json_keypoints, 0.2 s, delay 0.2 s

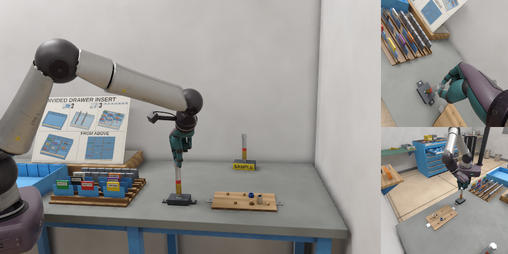R 571 38 140, 0 0 -100, 10 100 0, 6, tips 15 31 124, 16 60 125, 6 44 74, -10 40 66, -21 39 59. Base. Camera 247 -913 473, 36 91 -21, 93 -37 -4
{"arm": {"points": [571.0, 37.8, 260.3, 569.4, 24.8, 140.3, 571.9, 50.7, 140.2], "thumb": [14.9, 30.7, 124.2], "index": [15.6, 59.7, 125.1], "middle": [6.1, 43.7, 73.7], "ring": [-9.7, 40.3, 65.7], "little": [-21.2, 38.8, 59.4]}, "base": [0.0, 0.0, 0.000]}

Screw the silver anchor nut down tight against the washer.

{"arm": {"points": [569.9, 36.6, 260.2, 567.6, 26.7, 140.2, 571.3, 46.3, 140.2], "thumb": [20.1, 68.8, 105.8], "index": [23.6, 23.5, 105.0], "middle": [6.2, 43.9, 69.1], "ring": [-9.7, 40.3, 61.1], "little": [-20.2, 39.9, 55.1]}, "base": [-0.1, 0.3, 0.000]}
